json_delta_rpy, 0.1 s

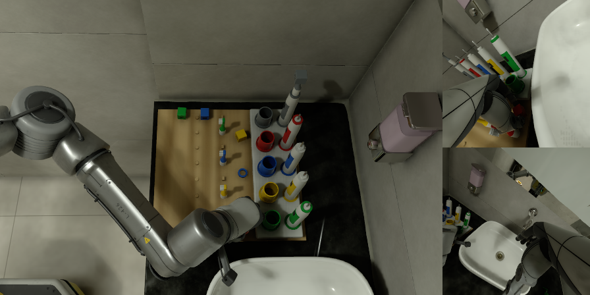R 619 61 388, 0 0 -100, 100 0 0, 104, tips 9 -10 133, 25 112 135, 7 113 135, -11 113 131. L 710 318 29, 0 0 -100, -79 -62 0, 10, tips 16 -32 134, 17 -70 136, 6 -47 80, -11 -44 72. Camera 622 135 926, 4 39 -92, 100 0 5

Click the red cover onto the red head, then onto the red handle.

{"left": {"grip": 0.00, "thumb": {"thumb_x": -0.5, "thumb_y": -2.5, "thumb_z": -0.5}, "index": {"index_x": 0.5, "index_y": 2.1, "index_z": -0.9}, "ring": {"ring_x": 0.0, "ring_y": -0.2, "ring_z": -0.9}}}
